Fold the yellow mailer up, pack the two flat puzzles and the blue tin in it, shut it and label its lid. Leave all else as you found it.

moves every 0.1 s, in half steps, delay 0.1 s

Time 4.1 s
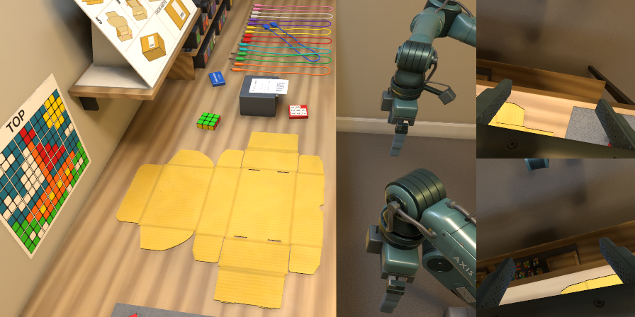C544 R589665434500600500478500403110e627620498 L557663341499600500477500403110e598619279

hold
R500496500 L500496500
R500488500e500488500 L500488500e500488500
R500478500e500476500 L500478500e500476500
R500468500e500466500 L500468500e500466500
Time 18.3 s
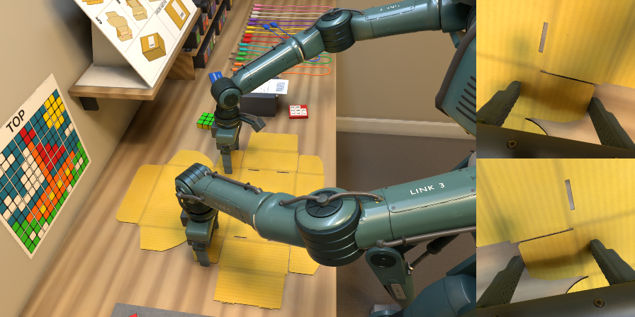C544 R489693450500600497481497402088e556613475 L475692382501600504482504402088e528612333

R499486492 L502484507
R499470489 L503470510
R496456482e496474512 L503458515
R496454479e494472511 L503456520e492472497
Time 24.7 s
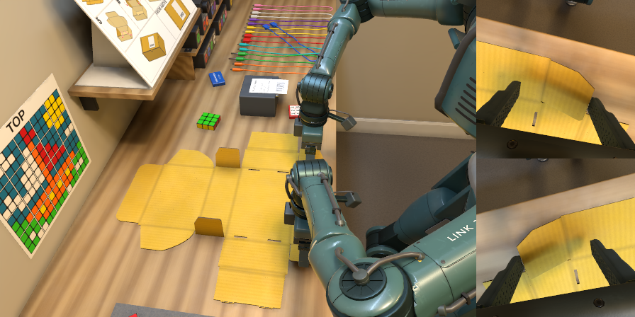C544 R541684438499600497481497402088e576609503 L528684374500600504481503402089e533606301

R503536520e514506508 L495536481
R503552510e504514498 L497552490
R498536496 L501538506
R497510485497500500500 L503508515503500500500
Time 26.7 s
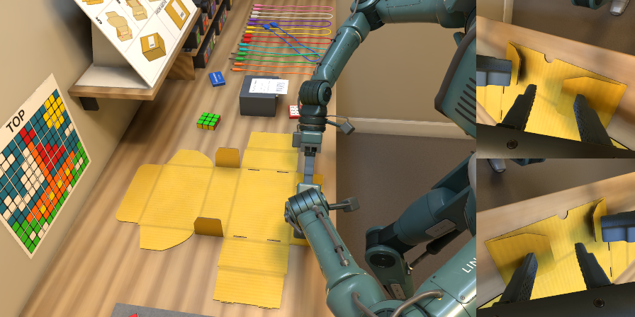C544 R536685418489581443485442420050e585617507 L531685395511581558485559420050e541616294

R501514498 L500512503
R501512498498500499500
hold
hold
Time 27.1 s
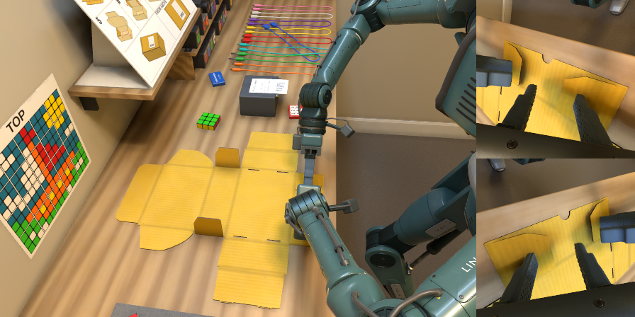C544 R536686418489581443485442420049e585618506 L531686395510581557484558420049e541617295

R496472502499496502521 L502470494500500500460
R492436507499492504500 L502432484497500500460
R485432506501484511500 L507420470486500502460
R483452502502476517500 L518434461474500505462e490444487
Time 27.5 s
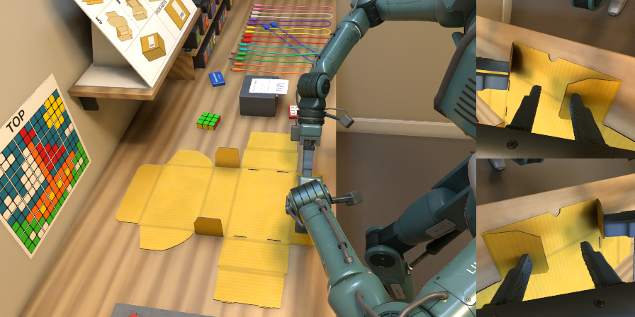C544 R535680419489581443489442420064e585615508 L532679393510582556485557419038e541613292

R478468496503470520500 L522464459468500506500
R473478492504470521500 L526492459468502506500
R471488485504470521500 L529510462468502506500
R470496480504470521500e470496480 L529520462468500506500
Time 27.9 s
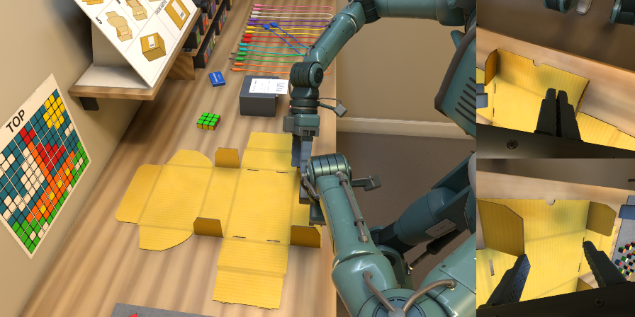C544 R530671418490581443517445419070e582612507 L537670384506594534482535408000e538604291

R468508476504472521500 L524530465468500506500
R469514471504472521500 L518540473468500506500
R470516470504470521500 L506550482468500506500
R469516471504470521500 L499554489472500507500
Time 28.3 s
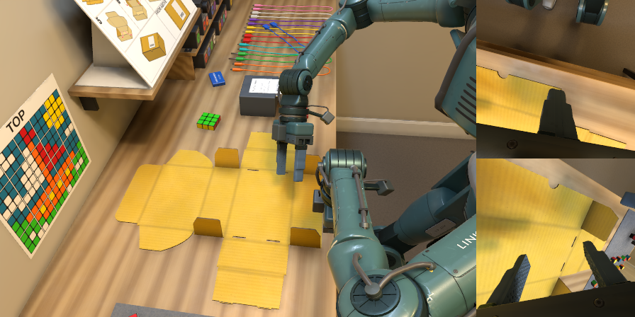C544 R524672412490581443541451423070e576612502 L542676377502599513481513403000e535605297

R469516471504470521500 L499536494483500502500
R469514471506472522500
R469514469506472522500 L500500500500500500500
R469516469504470521500
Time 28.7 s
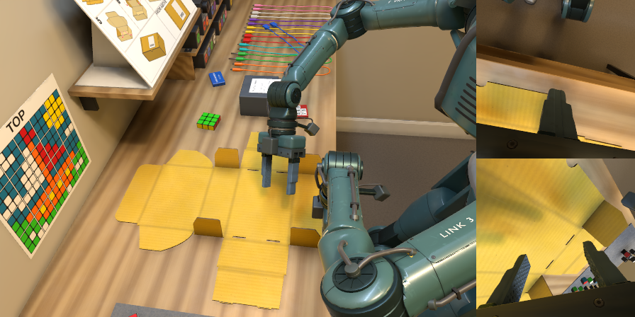C544 R516676405490582443567464435070e569615494 L542684376500600500481500402000e532608305

R471518473504470521500
R472518474504472521500
R475522473504472521500
R480528477504470521500
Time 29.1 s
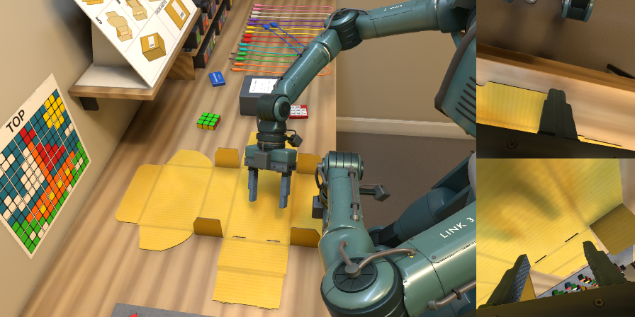C544 R510680399490582443585477452070e564618486 L542684376500600500481500402000e532608304

R485538481504470521500e487512470
R491544483504472521500 L499500502
R495546484504472521500 L490500503
R497544488504474518500 L480498503e496490505
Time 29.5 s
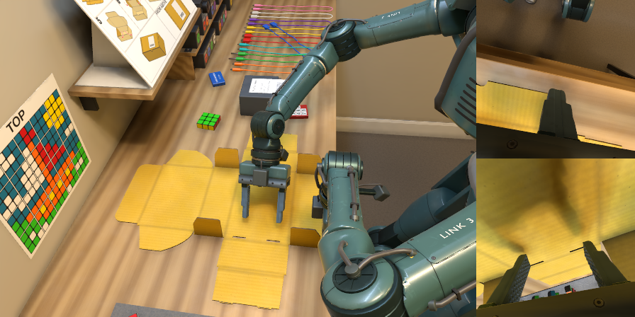C544 R507688395490582444595491470070e561621479 L541684376500600500481500402000e532609304

R498528493503486510500 L479490504
L481482505
L475476503500500497500
L468470506
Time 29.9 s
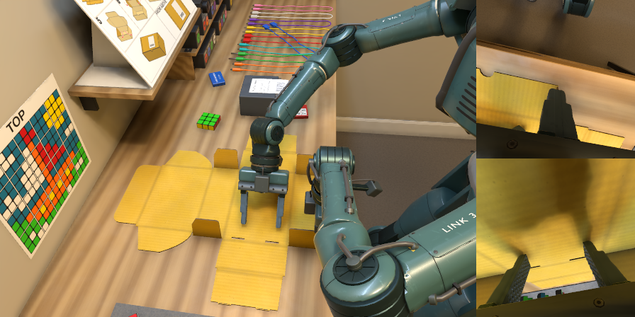C544 R506691393489582443598500482070e561623476 L537681377500600500481500402000e532606305

L456472509499500494500
L445476513499500494500
L435484516499500494500
L429498517499500494500
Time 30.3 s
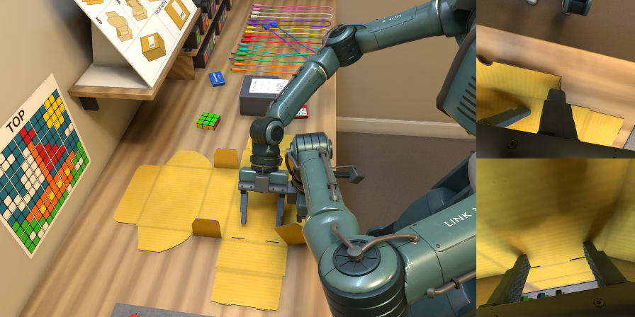C544 R506691393489582443598500482070e561623476 L529674379505600499481500402000e530602306

L431514515499500494500
L440528512500500493500e492504527
L465528506e497510518
L490524500e501512506
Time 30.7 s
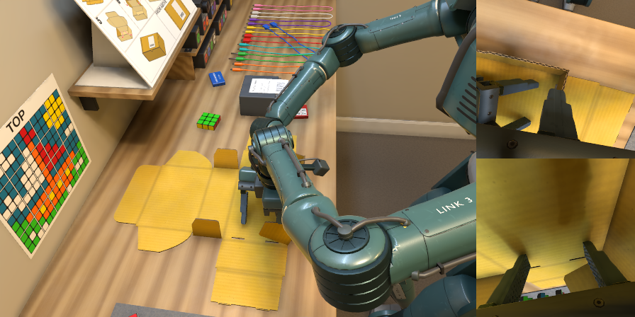C544 R506691393489582443598500482070e561624476 L515673382509600498481500402000e528601312

hold
hold
L501486496503500510500
L491456496504500521500
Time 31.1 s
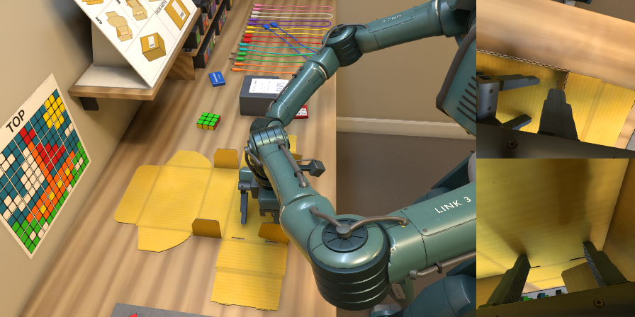C544 R506691393489582443598500482070e561623476 L514674382509600498481500402000e528602313

L450452502506500522500
L417474510503500515500
L401494515501500511500e491490528
L399506516501500508500e488494541
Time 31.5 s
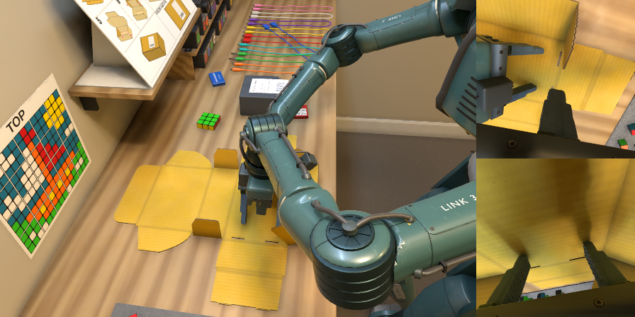C544 R506691393489582443598500482070e561623476 L502665383493600501481500402000e528597311

L400510519502500507500
L401512520502500507500
L400516522501500508500
L403520521501500508500
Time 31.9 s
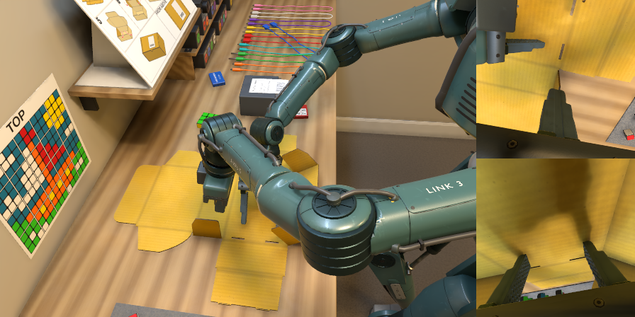C544 R506691393489582443598500482070e561624476 L483667387488599502481500402000e526598322

L415536518
L431554515
L463570509
L492570501501500498500
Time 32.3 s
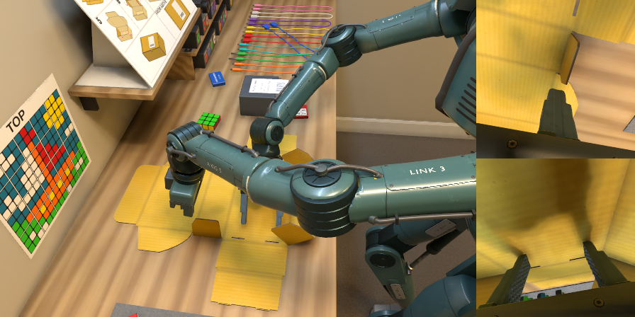C544 R506691393489582443598500482070e561624476 L464675391485599502481500402000e526604339

L510546497
L520516497
L526504495e493490470
L531496496498500496500
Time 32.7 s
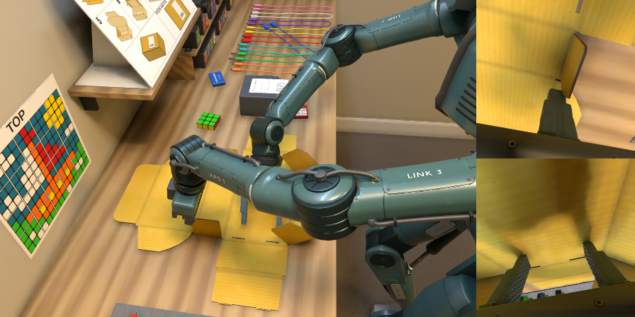C544 R506691393490582443598500482070e561623476 L464681390484599503481500402000e527608341

L536488495498500499500
L545484494502500501500
L553484493502500504500
L562486492501500508500
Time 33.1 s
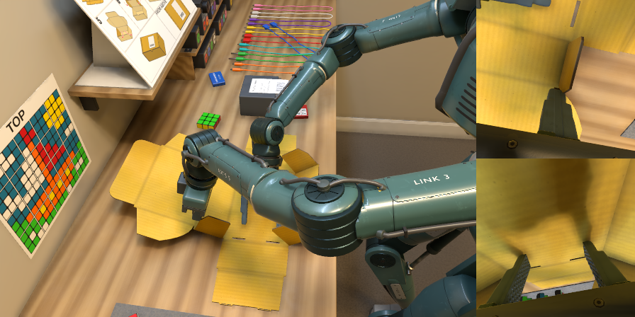C544 R506691393490582443598500482070e561623476 L470675389479598504481500402000e526603331

L567496491503500510500
L567504491504500511500
L562514492503500510500
L553520493504500508500
